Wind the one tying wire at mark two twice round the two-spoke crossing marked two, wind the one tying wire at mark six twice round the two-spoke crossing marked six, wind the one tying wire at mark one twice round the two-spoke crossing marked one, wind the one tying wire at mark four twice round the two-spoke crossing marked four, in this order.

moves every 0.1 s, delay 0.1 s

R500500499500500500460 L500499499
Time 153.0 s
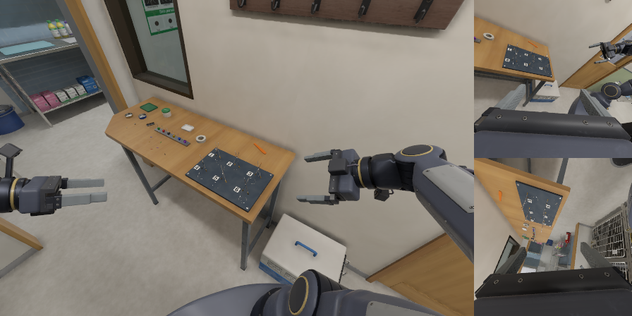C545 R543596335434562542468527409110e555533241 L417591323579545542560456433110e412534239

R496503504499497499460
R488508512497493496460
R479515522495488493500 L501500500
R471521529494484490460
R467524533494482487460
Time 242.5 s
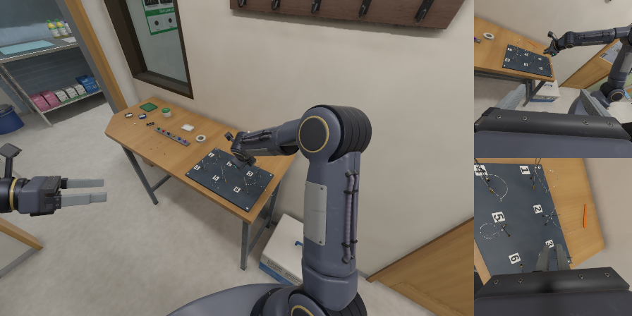C545 R508645398509585552573459555013e540545318 L418591323579545542560456433110e412534238

R490512512513533523500e465506501
R492513509513530523500
R494514507513528522500
R497514505512523519500e434514485
R499513503510517515500e419524476
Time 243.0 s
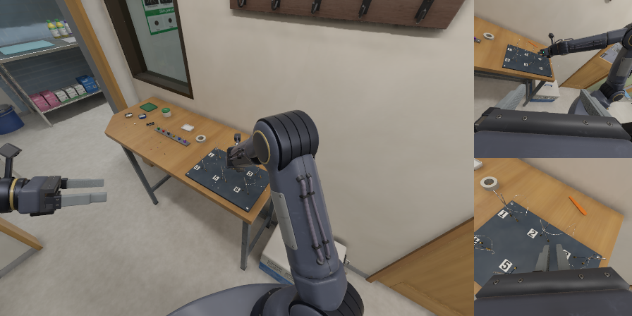C545 R503652404509575565599488500013e520549317 L418591323579545542560456433110e412534238

R500506501507510510500e432524476
R501499500e465515486
hold
hold
R502499500500501500513
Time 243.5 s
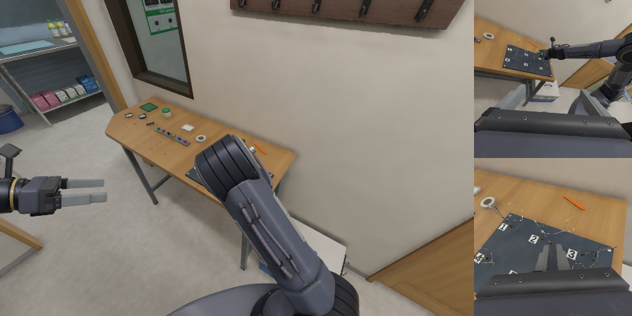C545 R503655405508571570599500488013e495557309 L418591323579545542560456433110e412534238

R503494497498505504500
R505487494495510508500
R510480487492516514500
R514477478490523519500
R518479469490528522500
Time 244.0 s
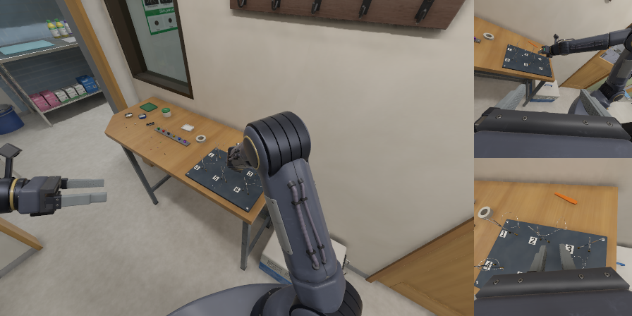C545 R505649401509577563595512471026e515548314 L418591323579545542560456433110e412534238

R521482464491532523500
R522488463492533521500
R524491461492536520500
R523494463493535519500
R522497464494536518500
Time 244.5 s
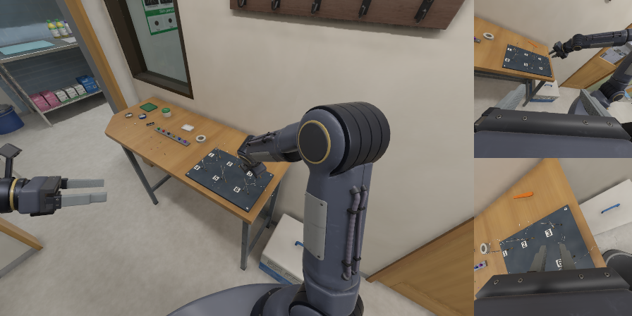C545 R516642383509589545553534422026e535538305 L417591323579545542560456433110e412534238

R521501467495537517500
R519504469495538516500
R516506474496538515500
R512508480497537513500
R509509487498535512500
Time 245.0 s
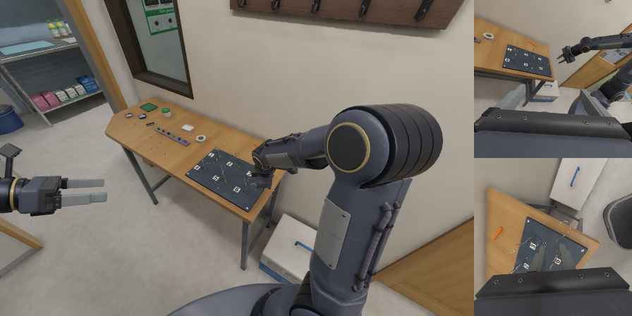C545 R525643368507594532484533407026e542534297 L417591323579545542560456433110e412534239

R505509493499529509500
R503511498500520506500
R502517502500509503500
R502519504
R502515504
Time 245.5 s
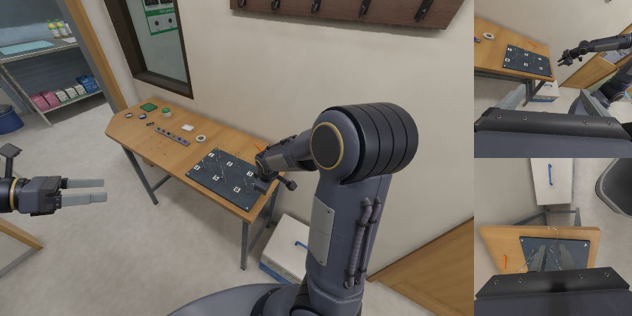C545 R527650367507596528447528420026e537535299 L417591323579545542560456433110e412534239

R501509502
R501504501
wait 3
R501499499500500500474
hold
hold
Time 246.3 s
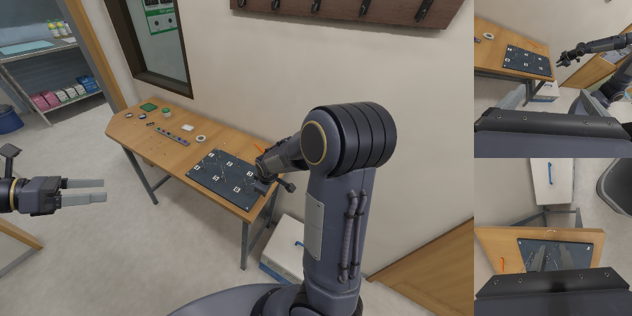C545 R527654368507596528448528419026e535537303 L417591323579545542560456433110e412534238

hold
hold
hold
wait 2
R501500503499500500500
R502500510498500500500
